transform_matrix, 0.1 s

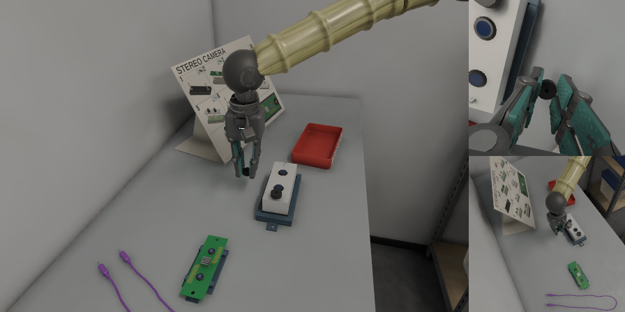R 876 -122 74, 0 0 -100, 97 22 0, 20. Camera 609 433 498, 40 -74 -54, -89 -45 -5
matrix: -0.224 0.975 -0.001 0.876 0.975 0.224 -0.001 -0.122 0.000 -0.002 -1.000 0.074; gripper: 0.020

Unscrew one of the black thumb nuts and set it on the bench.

matrix: 0.209 0.978 0.003 0.892 0.978 -0.209 -0.002 -0.108 -0.001 0.003 -1.000 0.068; gripper: 0.015
